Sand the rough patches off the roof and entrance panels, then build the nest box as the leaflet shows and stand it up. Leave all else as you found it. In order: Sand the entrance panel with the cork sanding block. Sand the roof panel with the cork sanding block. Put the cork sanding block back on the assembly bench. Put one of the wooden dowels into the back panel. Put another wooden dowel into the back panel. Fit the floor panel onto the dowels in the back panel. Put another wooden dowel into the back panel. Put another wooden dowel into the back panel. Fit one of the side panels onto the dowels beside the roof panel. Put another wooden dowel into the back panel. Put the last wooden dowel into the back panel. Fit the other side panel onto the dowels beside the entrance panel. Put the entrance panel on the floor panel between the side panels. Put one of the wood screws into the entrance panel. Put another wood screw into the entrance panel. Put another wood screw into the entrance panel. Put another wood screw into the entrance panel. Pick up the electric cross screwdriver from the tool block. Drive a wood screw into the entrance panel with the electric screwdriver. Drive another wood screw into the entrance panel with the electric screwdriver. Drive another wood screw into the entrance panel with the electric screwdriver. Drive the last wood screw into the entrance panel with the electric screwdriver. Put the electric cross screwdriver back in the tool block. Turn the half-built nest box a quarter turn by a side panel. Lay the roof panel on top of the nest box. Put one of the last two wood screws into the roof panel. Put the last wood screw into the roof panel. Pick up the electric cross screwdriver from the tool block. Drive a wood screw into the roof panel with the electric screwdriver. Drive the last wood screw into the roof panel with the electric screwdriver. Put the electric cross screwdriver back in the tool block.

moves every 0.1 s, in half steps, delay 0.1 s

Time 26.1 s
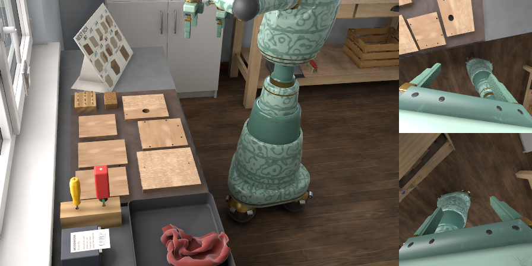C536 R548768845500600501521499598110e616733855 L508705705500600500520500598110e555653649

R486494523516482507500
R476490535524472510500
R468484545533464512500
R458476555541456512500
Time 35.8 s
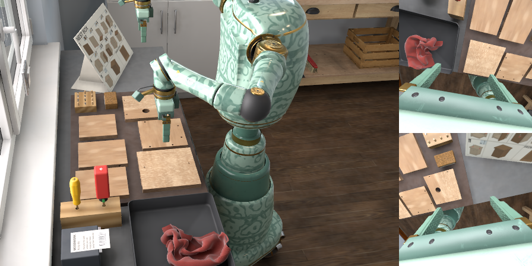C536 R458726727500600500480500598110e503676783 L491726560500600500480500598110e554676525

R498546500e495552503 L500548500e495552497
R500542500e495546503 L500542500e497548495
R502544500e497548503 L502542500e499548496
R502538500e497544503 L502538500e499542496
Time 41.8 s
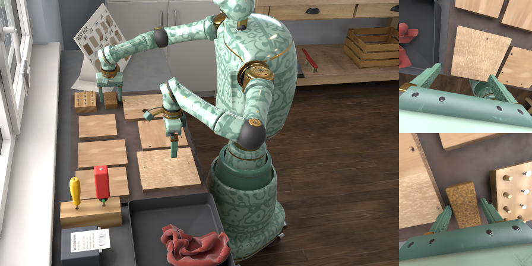C536 R425793701500600500402500478068e475736753 L496754578500600500480500598110e558708540

R500500502500500500460
R500500502500500500460
R502498500500502500460
R502498500500500500490
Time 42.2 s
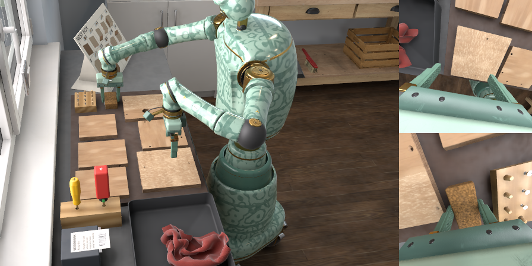C536 R425793701500600500402500479054e475736753 L496754578500600500480500598110e558708540

R500498500500500500490
R500498500500500500490
hold
hold
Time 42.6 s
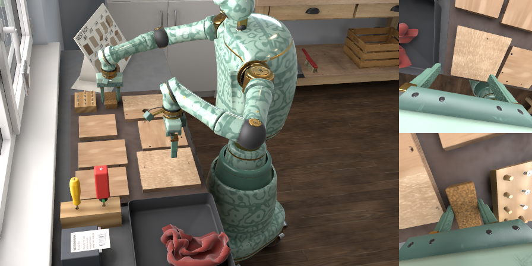C536 R425793701500600500402500479054e475736753 L496754578500600500480500598110e558708540

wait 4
R502498502
hold
hold
hold
R514456501
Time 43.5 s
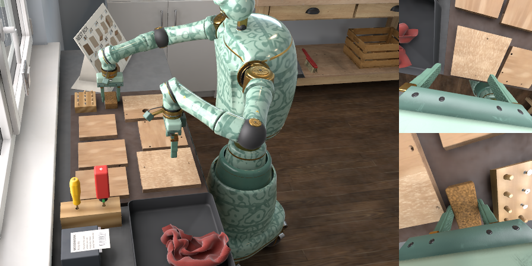C536 R425792701500600500402500479054e475736753 L496754578500600500480500598110e558708540

R533420501
R567432504
R599472507500502498500
R614494510
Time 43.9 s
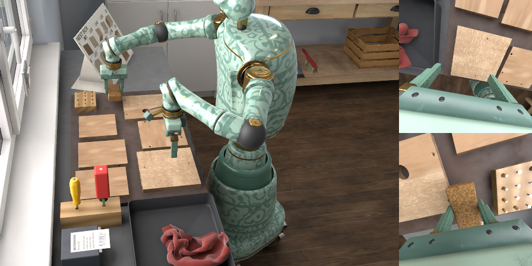C536 R434781701498600500402498479054e476731763 L497754578500600500480500598110e558708540

R619500509
R619502509501502496500
R619502509
R615506508e516504528
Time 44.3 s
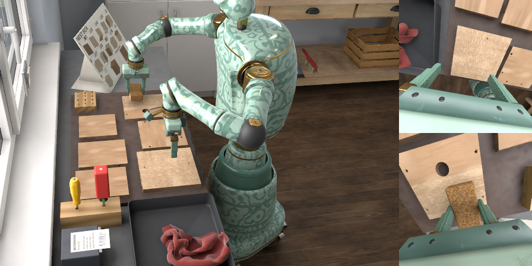C536 R458781703499600500402499481054e481729773 L497754578500600500480500598110e558708540

R605508508e514508519
R566506506
R526502503
hold
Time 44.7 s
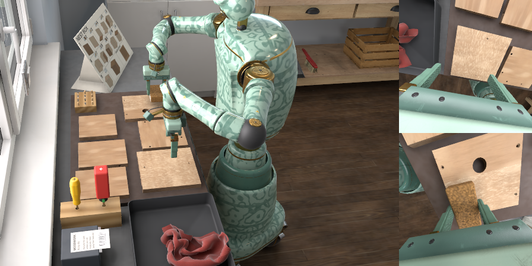C536 R476782704499600499402499481054e483731776 L497754578500600500480500598110e558708540

hold
R507516497500498508500
R509530496499498514500
R507536497
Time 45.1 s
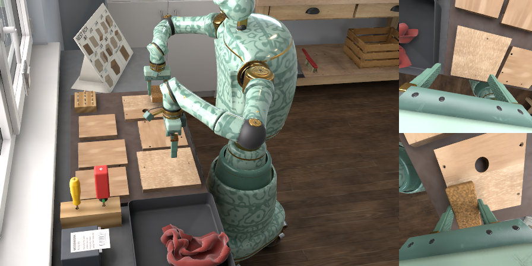C536 R476784704496600500402496480054e483733776 L496754578500600500480500598110e558708540

R502530500499498504500
R502516500
hold
hold
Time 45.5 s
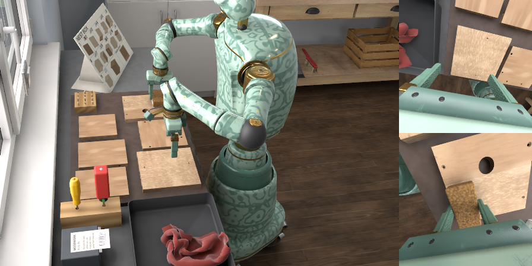C536 R477787703494600499402494480054e484735776 L497754578500600500480500598110e558708540

hold
R461514492
R420514483500500502500
R392512477
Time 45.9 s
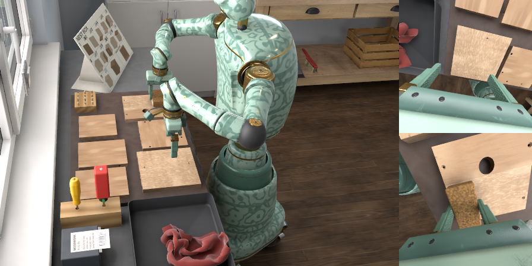C536 R472787702495600499402495479054e483735774 L497754578500600500480500598110e558708540

R396512480
R396512480
R398512480
R400510479
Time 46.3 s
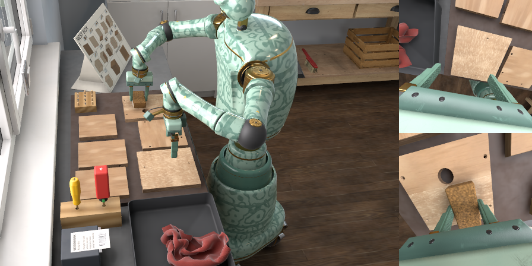C536 R451788698495600499402495479054e478735764 L497754578500600500480500598110e558708540

R404508479e487512448
R435496488
R474484497
R517482506501500496500
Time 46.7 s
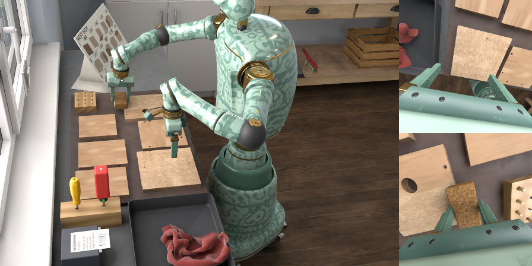C536 R435788694494600500402494479054e475735757 L496754578500600500480500598110e558709540

R551490511503500486500
R565498514504500480500
R561502513504500480500
R537512510
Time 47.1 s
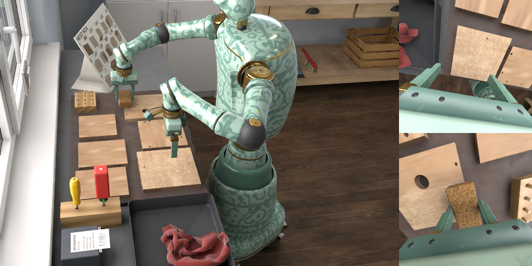C536 R444786696503600501402503479054e476733761 L496754578500600500480500598110e558708540

R514522503501500494500
R500518500
hold
hold
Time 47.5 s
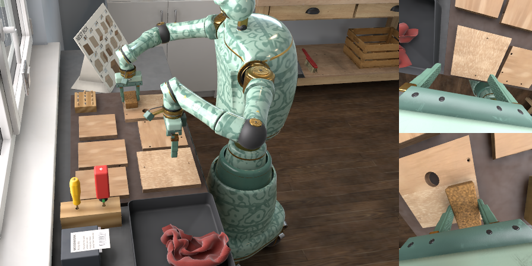C536 R448788697506600502402506480054e476734761 L497754578500600500480500598110e558708540

R539512508
R578514517
R601514524
R607514527
